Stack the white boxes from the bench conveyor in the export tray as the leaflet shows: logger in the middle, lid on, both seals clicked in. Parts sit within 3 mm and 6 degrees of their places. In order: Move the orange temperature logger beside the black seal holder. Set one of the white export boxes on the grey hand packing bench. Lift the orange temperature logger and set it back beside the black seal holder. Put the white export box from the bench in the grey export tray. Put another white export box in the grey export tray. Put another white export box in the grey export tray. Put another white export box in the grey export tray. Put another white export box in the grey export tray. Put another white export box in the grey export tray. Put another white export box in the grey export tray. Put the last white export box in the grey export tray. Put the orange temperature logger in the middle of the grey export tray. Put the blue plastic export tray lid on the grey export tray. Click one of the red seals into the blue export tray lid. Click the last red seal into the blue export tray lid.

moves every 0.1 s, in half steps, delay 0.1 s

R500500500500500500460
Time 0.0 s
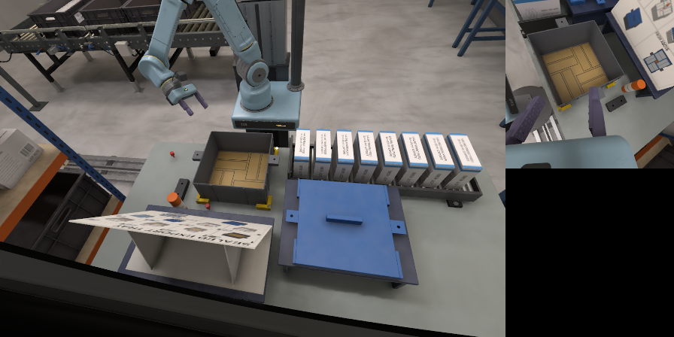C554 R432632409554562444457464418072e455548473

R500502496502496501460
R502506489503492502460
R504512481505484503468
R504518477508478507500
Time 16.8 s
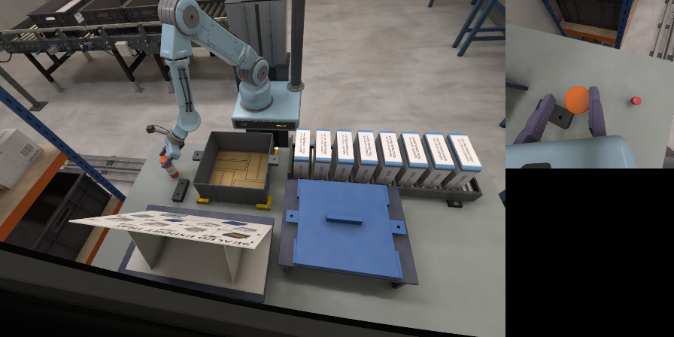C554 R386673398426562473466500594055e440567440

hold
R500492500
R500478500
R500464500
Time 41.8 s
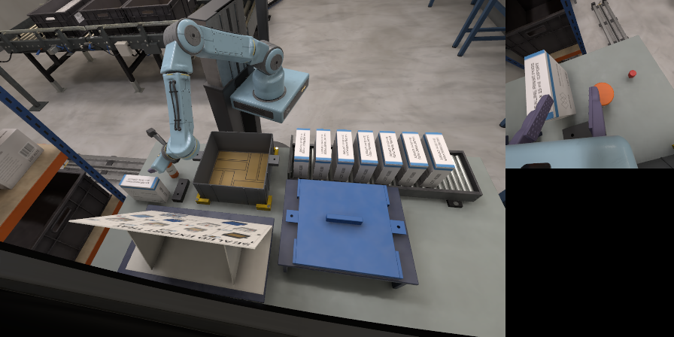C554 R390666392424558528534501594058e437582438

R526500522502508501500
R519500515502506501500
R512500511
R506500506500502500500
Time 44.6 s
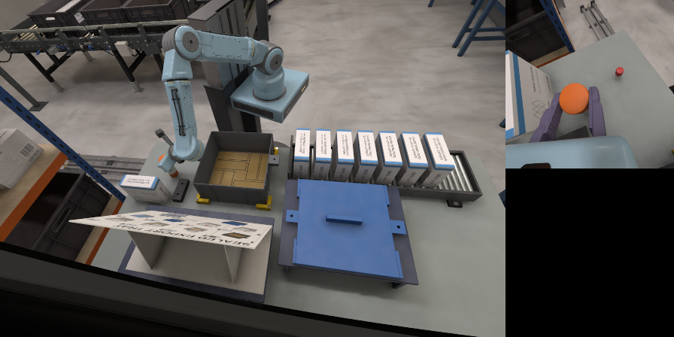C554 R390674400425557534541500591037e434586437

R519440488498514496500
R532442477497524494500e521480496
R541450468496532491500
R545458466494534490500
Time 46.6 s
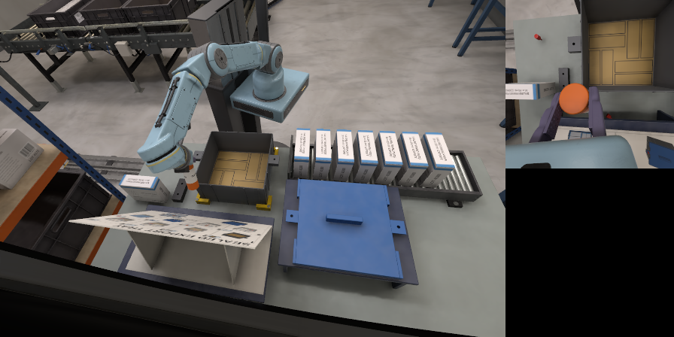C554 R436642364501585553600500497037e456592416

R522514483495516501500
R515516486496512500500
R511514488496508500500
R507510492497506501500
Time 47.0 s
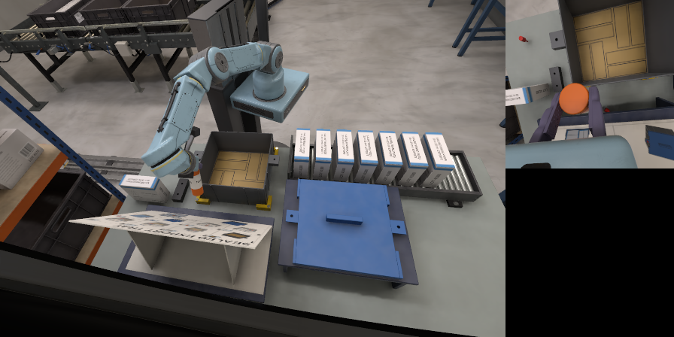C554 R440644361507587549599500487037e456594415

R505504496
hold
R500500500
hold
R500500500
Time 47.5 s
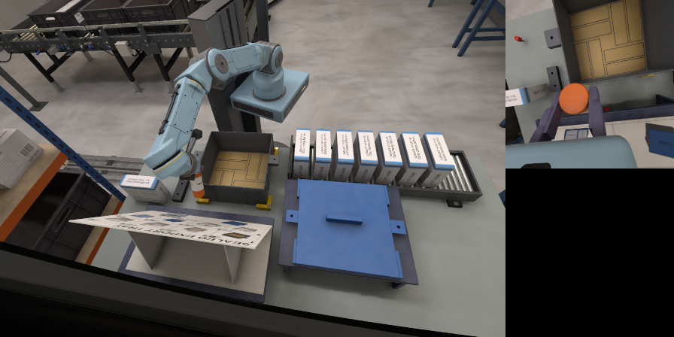C554 R442646360508587548599500484037e456595414

hold
R502506504497502501500
R505514507496504502500
R505522503
R501534494
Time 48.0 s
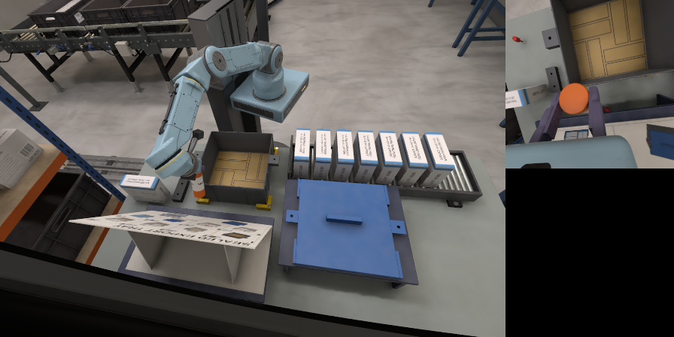C554 R442647360508588547598501483037e455594416

R498554483
R496570475
R495582469497500501500
R494580466495500501500e500572477
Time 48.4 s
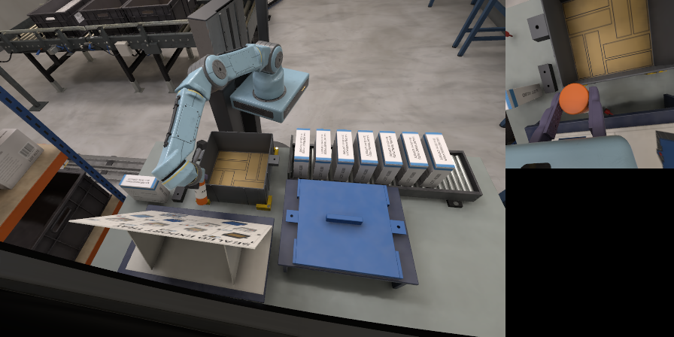C554 R442658357508588547598501482037e455602412

R494568471485500503500
R493560475476500505500
R494540483472500505500
R496528486470500504500
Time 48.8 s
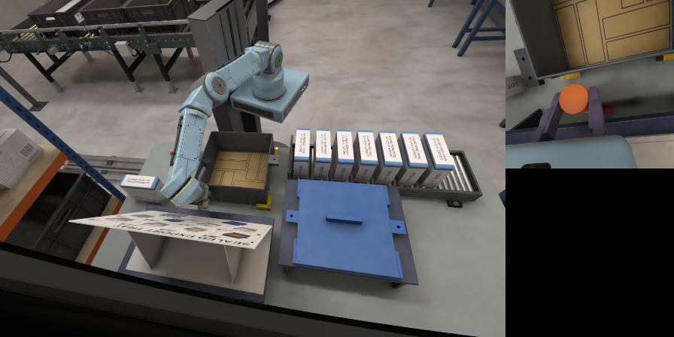C554 R441673351506591540598501482037e452611410

R499518490469500505500
R499516490471500506500
R500516488475500504500
R500516488476502502500
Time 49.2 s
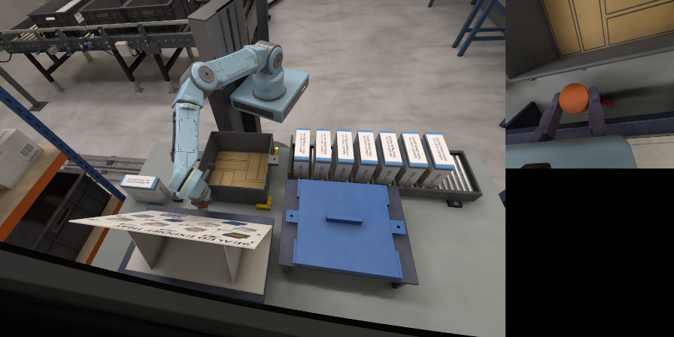C554 R440679348503598520598501482037e444606417

R500514488475502504500e468494528
R500514488476500505500
R506518482475500504500
R513518478475500504500
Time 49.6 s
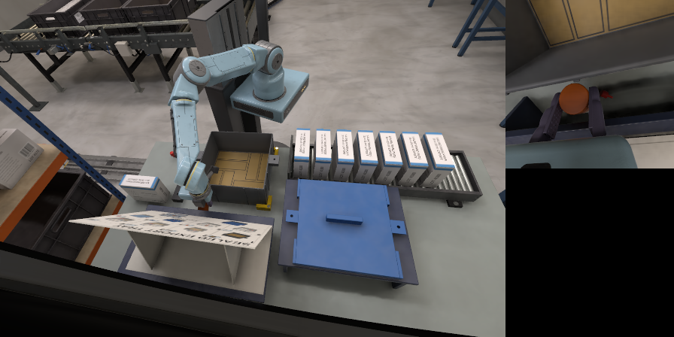C554 R440683346499600500598500482037e438605422

R519512479482500503500
R523506484490500501500
R518504489
R509502496
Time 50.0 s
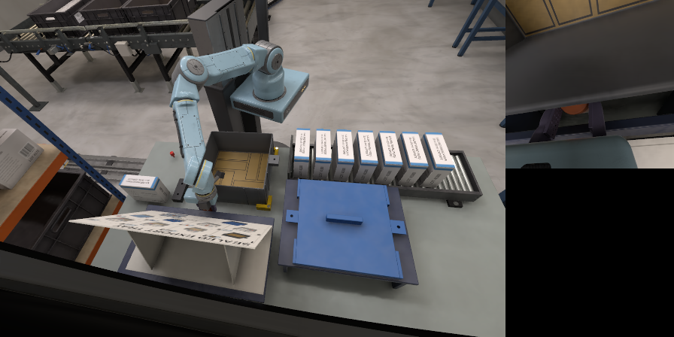C554 R443686341498599487598500482037e437605423

R505502499
hold
hold
hold
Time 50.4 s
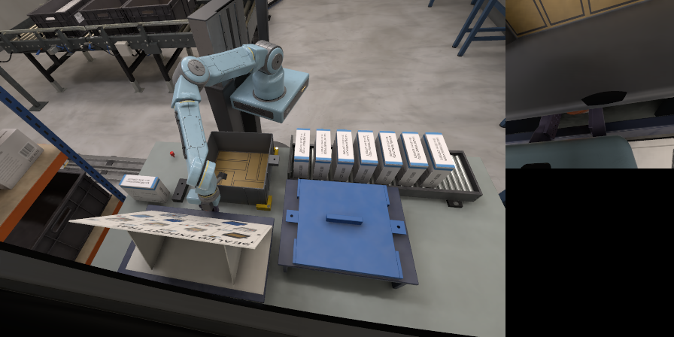C554 R445687341498599486598500482037e437605423

R506498501503500499500
R514496504507500500500
R513494505507500500500
R510494506505500499500
R508496507505500499500
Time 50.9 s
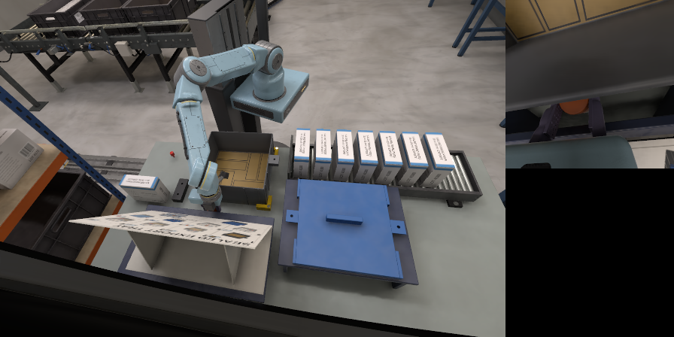C554 R447686341498599490598500482037e439604422

R510496506507500500500
R509494508510500499500
R508492509510500499500
R509494508510500499500
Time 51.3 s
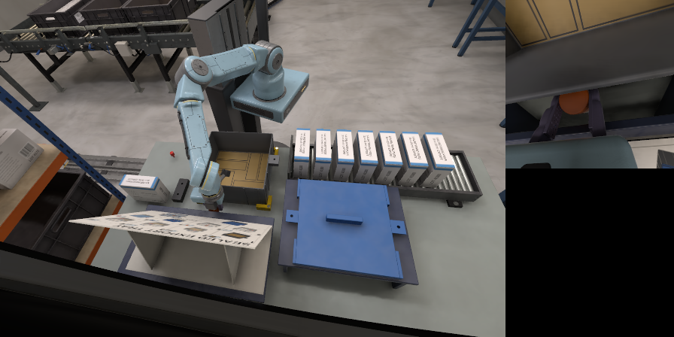C554 R449685343499600496598500482037e441604420

R510492506512498500500
R509492505513500498500
R506492506513500498500
R505494503510500499500
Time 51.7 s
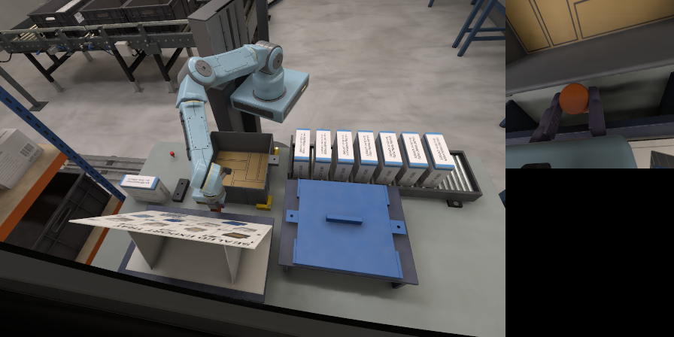C554 R451683344500600504598500482037e444603418

R505496503508500498500
R503496502
hold
hold
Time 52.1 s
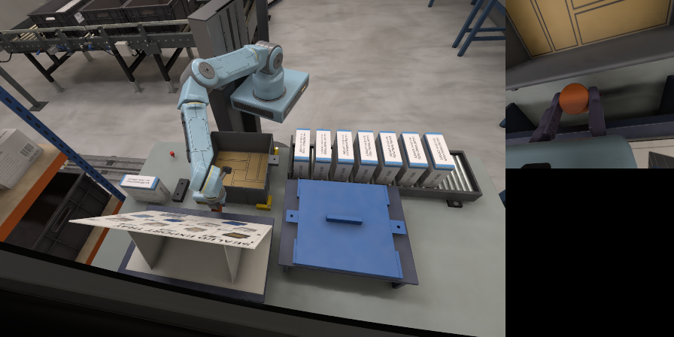C554 R452682345502599510598500482037e446604417

hold
R502498501504500500500
R504494505510500499500
R507492504513500498500
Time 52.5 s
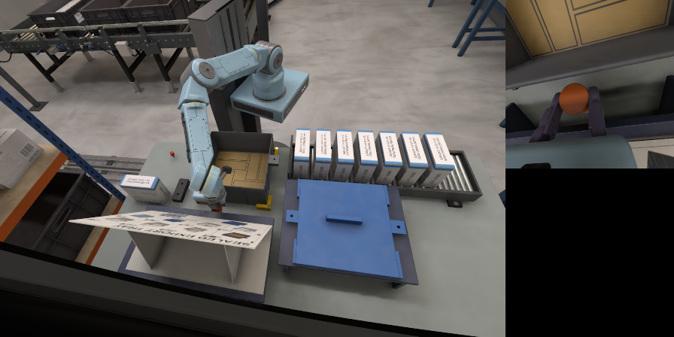C554 R452682345502599511598500482037e446604416

R507490504517500498500
R508490502520500498500
R508490502521500496500
R508490502521500496500
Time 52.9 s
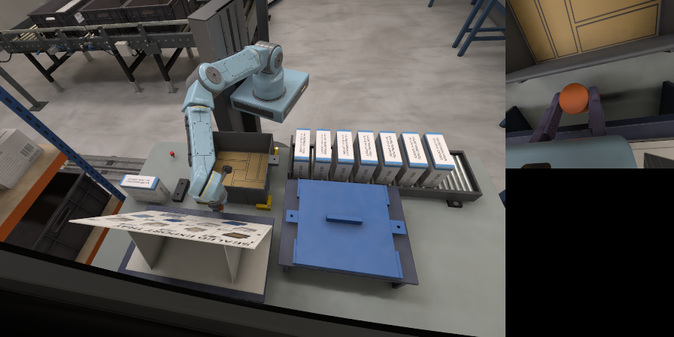C554 R454680346503597523598501482037e451607412

R508494502518500497500
R508494502517500498500
R508494502515500497500
R511496502511500497500
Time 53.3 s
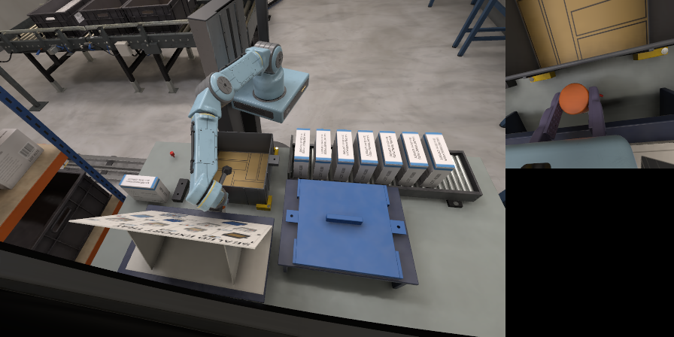C554 R456678347506593537598501482037e458612407

R509496505507500500500
R506498506504500500500
R506498506
R504500505
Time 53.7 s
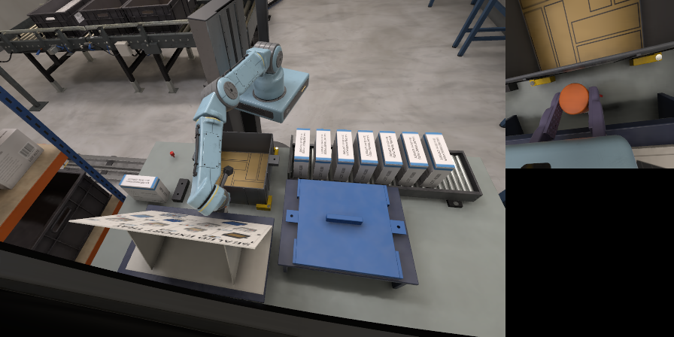C554 R458678347507590543598501482037e461614405

R502498504
R499494502
R493488500
R486476501503500499500
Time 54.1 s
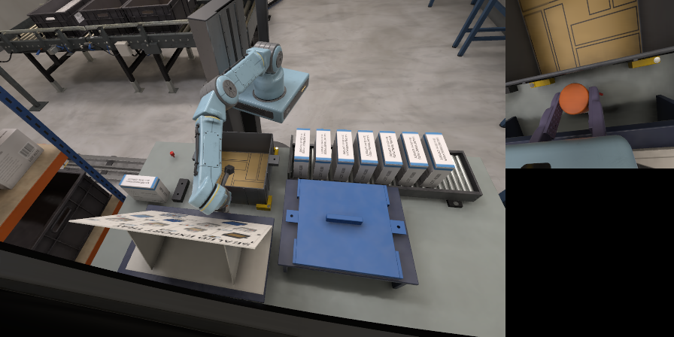C554 R458677348507590543598501482037e461613406

R482462503505500499500
R481448517504498500500e491472511
R478436529504498500500e479452525
R476424537
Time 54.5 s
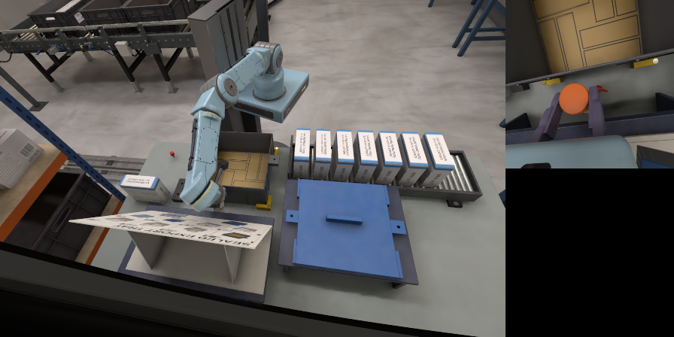C554 R455669350507589545598501482037e460610407

R481420537
R482424531
R484436523
R490454513
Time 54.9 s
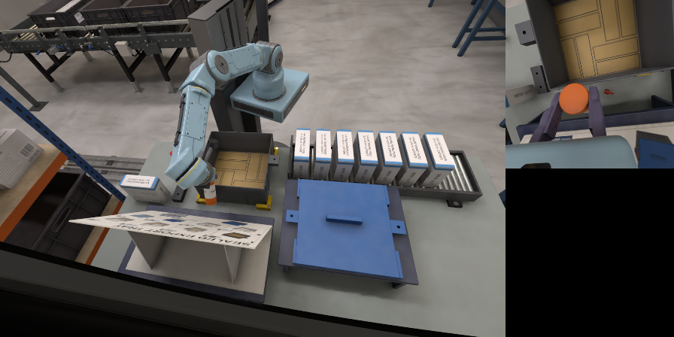C554 R451655357507589546598501483037e457596414

R495470509
R499488502
R500496500
hold
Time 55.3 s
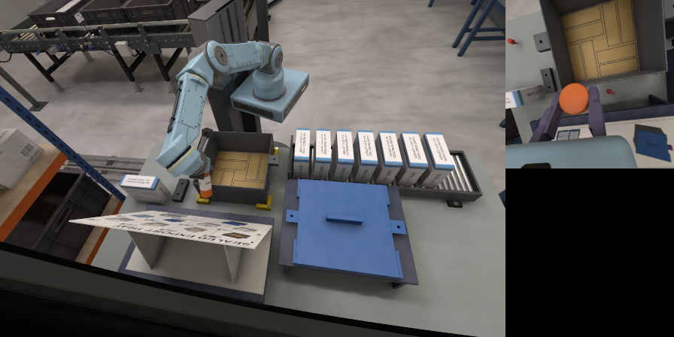C554 R449646359507588546598501483037e457591416

hold
R494492506503496499500
R486484513503492499500
R473482519505484499500
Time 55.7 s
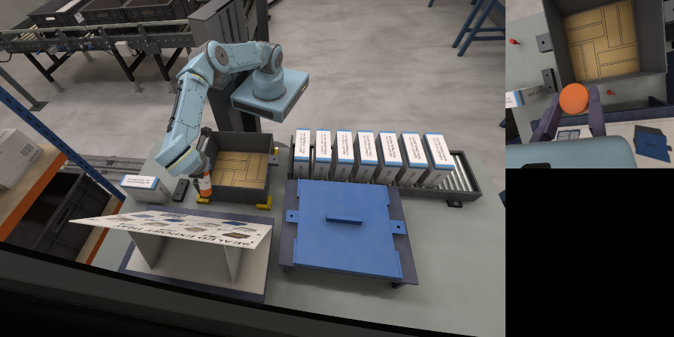C554 R448645360507588547599501485037e457591416

R463484527510476499500
R455490534512470500500
R449492540512466500500e487482518
R445494540512464500500
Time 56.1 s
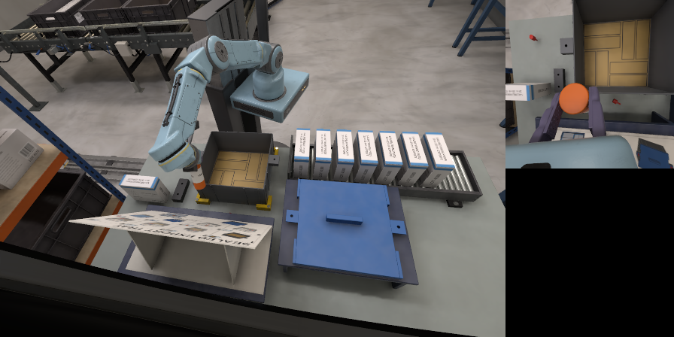C554 R439642367497584554600501504037e457588418

R446498538512464503500
R447498539511466504500
R445500540511466504500
R443506539511464504500
